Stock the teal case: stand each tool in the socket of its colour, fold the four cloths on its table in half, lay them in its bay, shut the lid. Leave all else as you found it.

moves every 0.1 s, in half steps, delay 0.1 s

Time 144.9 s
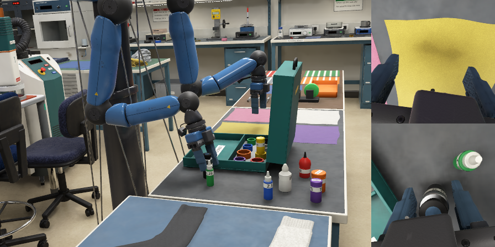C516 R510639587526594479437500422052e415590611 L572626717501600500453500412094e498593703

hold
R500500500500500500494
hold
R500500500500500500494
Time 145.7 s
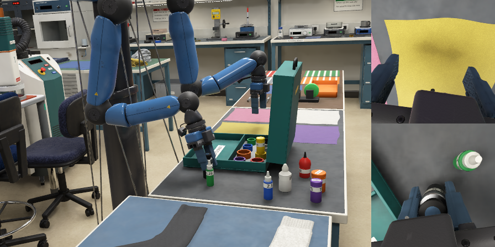C516 R510639587526594479437500422035e415590611 L572626717501600500453500412094e498593703

hold
R500490500
R500476500
R502460501
R506452509500498500500
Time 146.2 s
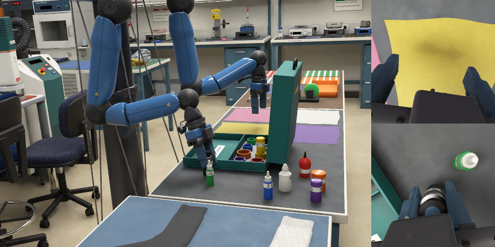C516 R510634587526594479437500422035e416590611 L572626717501600500453500412094e498593703

R517456531500492500500
R527466556500486500500
R536478574500484500500
R541488585500482500500
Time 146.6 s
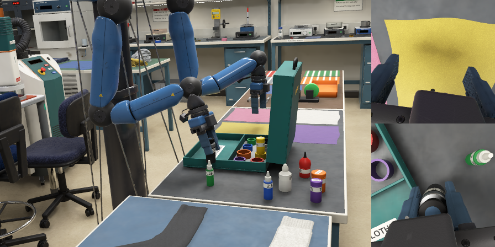C516 R515627598528594481444500417035e421591607 L572626717501600500453500412094e498593703

R540492589500480500500
R540490589503478500500
R540490589503478500500
R543490589500480500500
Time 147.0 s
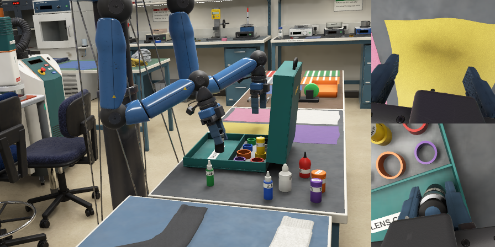C516 R524625617531594485458500409035e432593605 L572626717501600500453500412094e498593703

R546492588500482500500
R551492584502482501500
R558492577503484500500
R565494570501488498500
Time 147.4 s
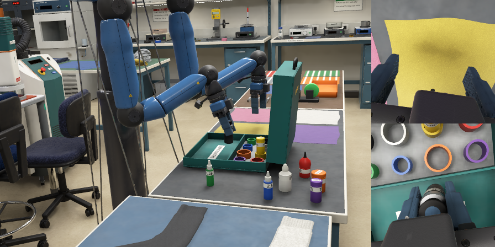C516 R536623636532594490470500405035e447593611 L572626717501600500453500412094e498593703

R571496562500492500500
R579496555500494500500
R584498547
R584500540
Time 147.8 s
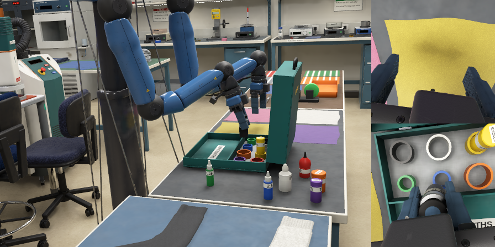C516 R553623648533594491474499403035e465589620 L572626717501600500453500412094e498593703

R577500532
R569504527
R551514514
R535524503
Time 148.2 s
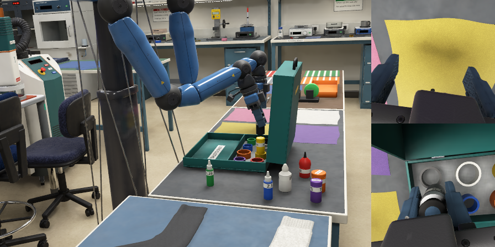C516 R569625654533594491474499403035e478583626 L572626717501600500453500412094e498593703

R520526497
R510518497
R504508498
R501502498
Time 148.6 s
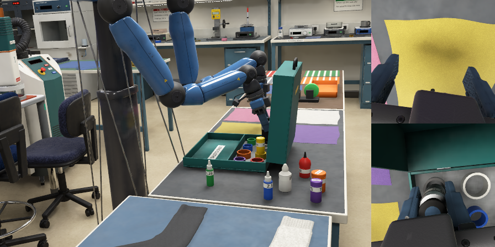C516 R572629653533594491474500403035e480582626 L572626717501600500453500412094e498593703

hold
hold
R503500500
R506502499
R503502500
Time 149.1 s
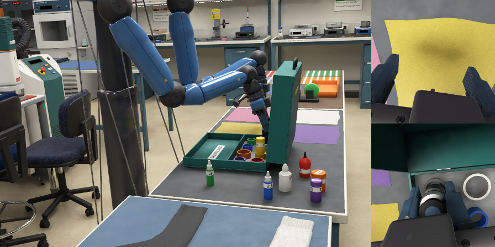C516 R572629653533594491474500403035e480581626 L572626717501600500453500412094e498593703

R500504500
R500508500
R500512500
R500512500
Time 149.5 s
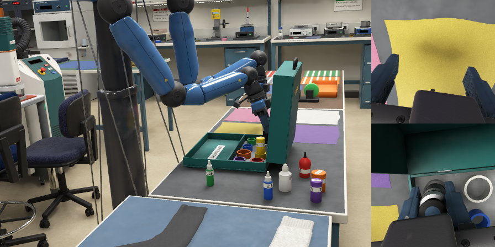C516 R573631653533594491474500403035e480581626 L572626717501600500453500412094e498593703

R498512499
R497514500
R499514502
R500512500
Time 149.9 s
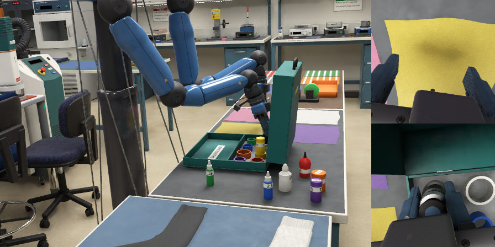C516 R572634653533594491474500403035e480582626 L572626717501600500453500412094e498593703

R500510500
R500506500
hold
hold
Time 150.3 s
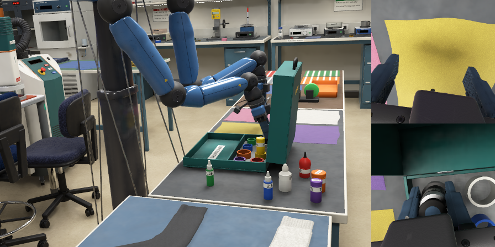C516 R573636653533594491474500403035e480581626 L572626717501600500453500412094e498593703

R498502499500500500516
hold
hold
hold
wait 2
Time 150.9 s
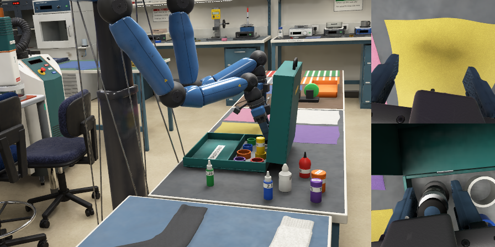C516 R572636653533594491474500403051e480582626 L572626717501600500453500412094e498593703

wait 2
R492490504
R484480506
R473472508
R463466508
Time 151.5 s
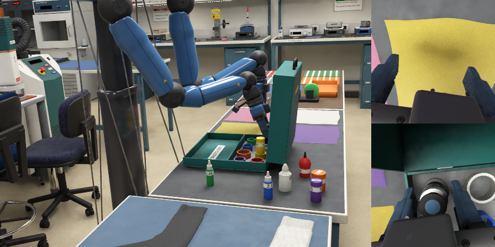C516 R570634654533594491474500403051e477583625 L572626717501600500453500412094e498593703

R448462500
R442462486500502500500
R442472457500504500500
R443486431500504500500
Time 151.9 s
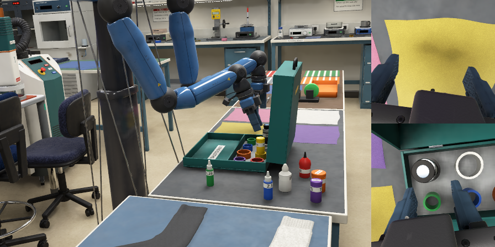C516 R559625653533594491474500404051e468588621 L572626717501600500453500412094e498593703

R444492417500506500500
R446494413499506502500
R448494414499506502500
R447494416500506500500
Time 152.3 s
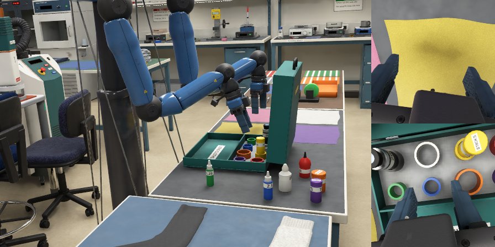C516 R546623635533594490470500405051e454592613 L572626717501600500453500412094e498593703

R447494416500506500500
R447494416499508502500
R447494416499508502500
R448494414500506500500
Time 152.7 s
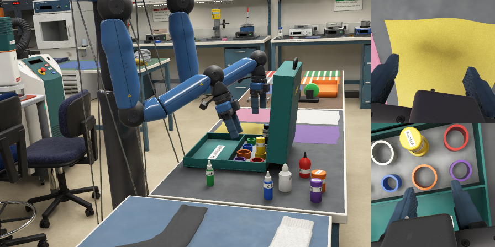C516 R534622616532594489465501406051e440593608 L572626717501600500453500412094e498593703

R448494414498506499500
R447494416497506500500
R447494416499506502500
R447494416500506500500
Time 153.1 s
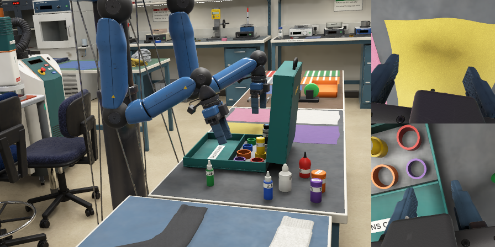C516 R522621598532594487461500408051e427592608 L572626717501600500453500412094e498593703

R447494416498508499500
R448498417497508500500
R459518422499506502500
R474542433
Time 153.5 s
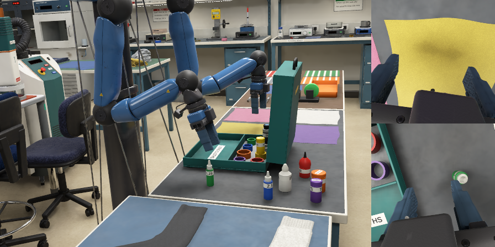C516 R510620580531594486457501410051e421591615 L572626717501600500453500412094e498593703

R492560455
R509568480500502500500
R514560490
R512548494
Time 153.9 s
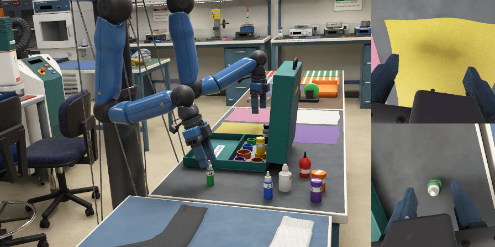C516 R509633572531594486455501411051e422591617 L572626717501600500453500412094e498593703

R508534496
R506522499
R503510500
hold
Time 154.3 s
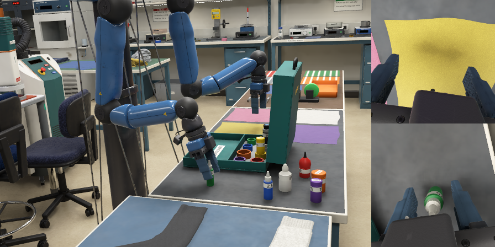C516 R511640571531594486455501411051e423591617 L572626717501600500453500412094e498593703

hold
R500498500498500499494
hold
R499500502
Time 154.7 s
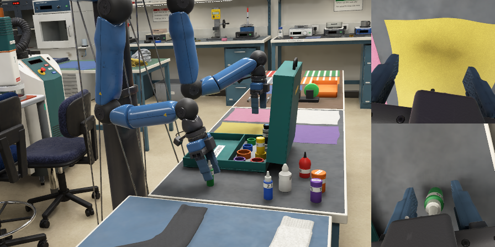C516 R511640571531594485455500411049e422591617 L572626717501600500453500412094e498593703

hold
R500500500502500501494
hold
R500500500500500500494
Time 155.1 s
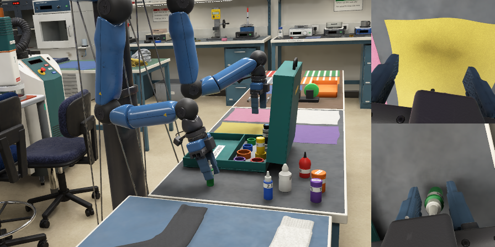C516 R511640571531594486455501411039e423591617 L572626717501600500453500412094e498593703

hold
R498498499500500500494
hold
R500500500500500500494
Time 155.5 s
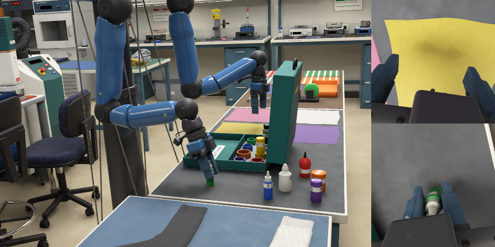C516 R511640571531594485455501411027e422591617 L572626717501600500453500412094e498593703

hold
R500500500500500500494
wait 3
R503490502
R504478505
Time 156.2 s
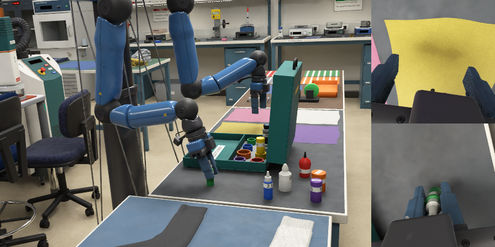C516 R511639571531594485455501411023e423591616 L572626717501600500453500412094e498593703

R506464509
R507454517500498500500
R516452536500492500500
R526458557500484500500
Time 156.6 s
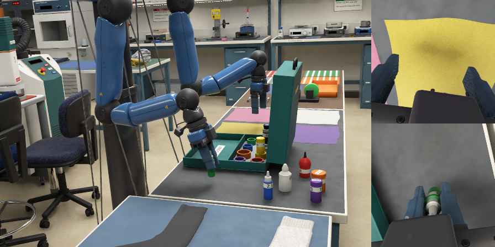C516 R513630575531594486457500409023e423591615 L572626717501600500453500412094e498593703

R533466575500478500500
R537474582500476500500
R541484588500476500500
R543488591500478500500
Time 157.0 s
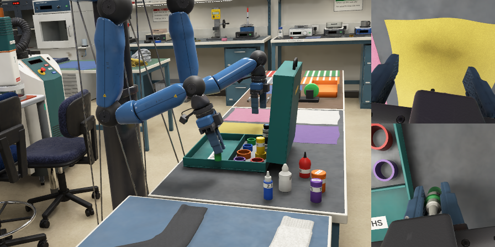C516 R522624593533594490473499404023e426592609 L572626717501600500453500412094e498593703

R544494590500478500500
R546500588503480500500
R546502588503482500500
R546504588500482500500
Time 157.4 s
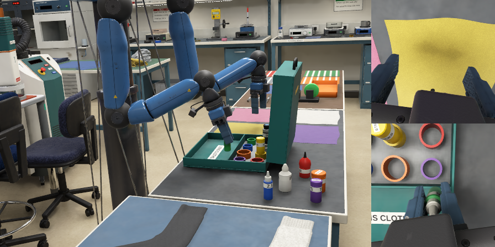C516 R532624612534594495488499401023e436593607 L572626717501600500453500412094e498593703

R548504588500480500500
R548504588502482501500
R547502587502482501500
R547502587501482498500
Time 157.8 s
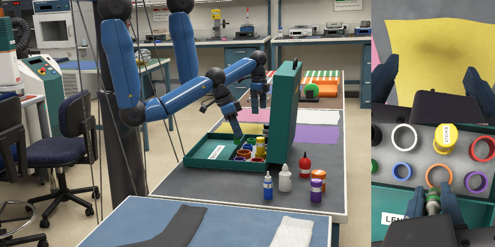C516 R542625632534594500502499400023e449593610 L572626717501600500453500412094e498593703

R547502587501482498500
R545502585502482501500
R540502579502484501500
R535504569501486498500
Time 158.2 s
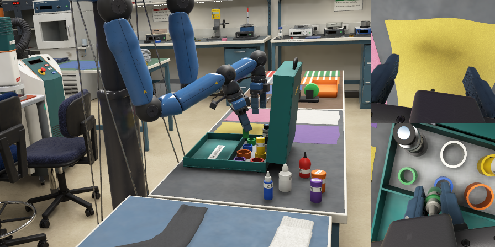C516 R552625650533594504515499401023e461590617 L572626717501600500453500412094e498593703

R529514552501490498500
R521522537
R513522524
R508516513
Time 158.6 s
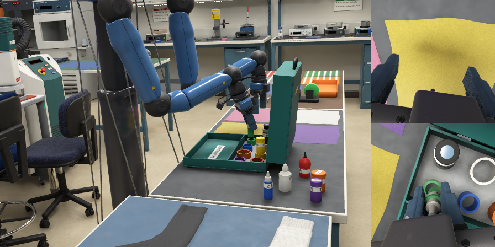C516 R557629659534594506519500402023e467588621 L572626717501600500453500412094e498593703

R504508505
hold
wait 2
R498500499
R497502498
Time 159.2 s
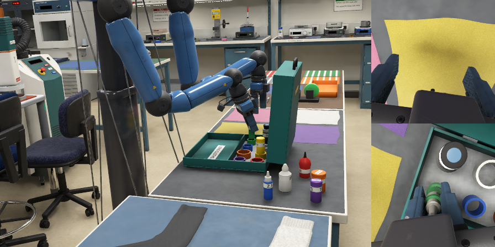C516 R558631660534594506519500402023e467588621 L572626717501600500453500412094e498593703

R497504498
R498504499
R500508500
R500510500
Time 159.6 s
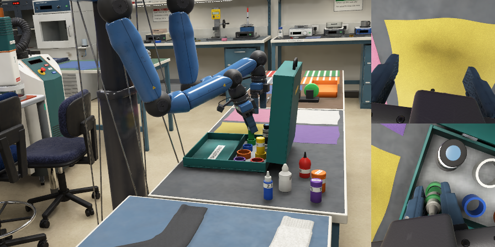C516 R557632659534594506519500402023e467588621 L572626717501600500453500412094e498593703

R500512500
R500512500
R500512500
R498512499
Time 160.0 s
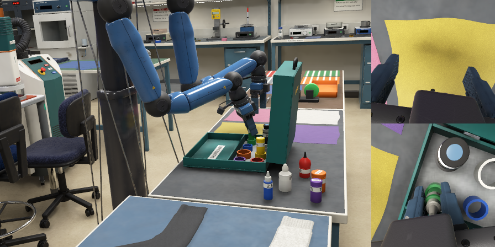C516 R558634659534594506519500402023e466588621 L572626717501600500453500412094e498593703

R498512499
R500510500
R500506500
hold
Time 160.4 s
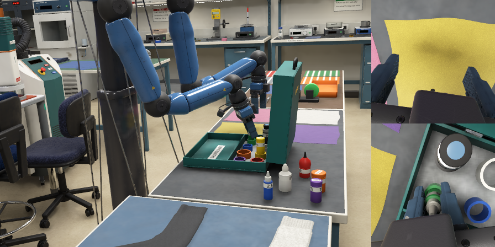C516 R557637659534594506519500402023e466588621 L572626717501600500453500412094e498593703

hold
R500498500500500500533
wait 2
R500500500
hold
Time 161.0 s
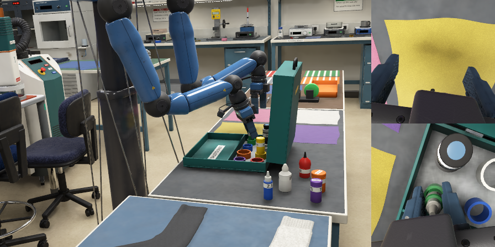C516 R557637659534594506519500402041e466588621 L572626717501600500453500412094e498593703

hold
hold
hold
hold
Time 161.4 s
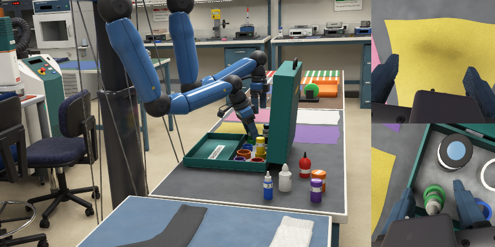C516 R557637659534594506519500402056e466588621 L572626717501600500453500412094e498593703

hold
R494488498
R490476498
R482464497
R477454494
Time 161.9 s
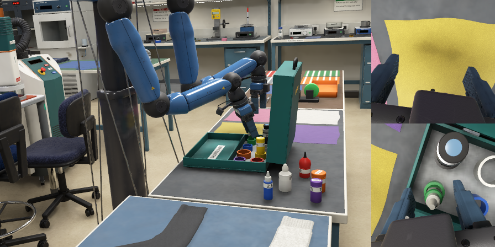C516 R555632659534594506519500402056e465589620 L572626717501600500453500412094e498593703

R473444486
R470442474500504500500
R471460443500512500500
R478480413499518502500
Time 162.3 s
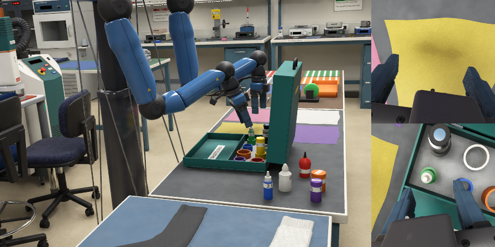C516 R549621652534594505515500401056e460590617 L572626717501600500453500412094e498593703

R480494400499520502500
R481500399500520500500
R481500399500520500500
R481500399500522500500
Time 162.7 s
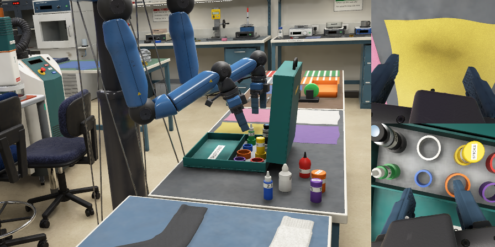C516 R544620630534594500500500400056e452592611 L572626717501600500453500412094e498593703

R481500399498522499500
R481498399498520499500
R481498399499520502500
R484500398499522502500
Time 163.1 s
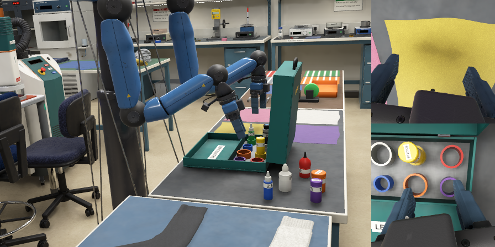C516 R540620608534594495485500401056e445593608 L572626717501600500453500412094e498593703

R491500398498522499500
R501500398498520499500
R517500402499520502500
R537500406499520502500
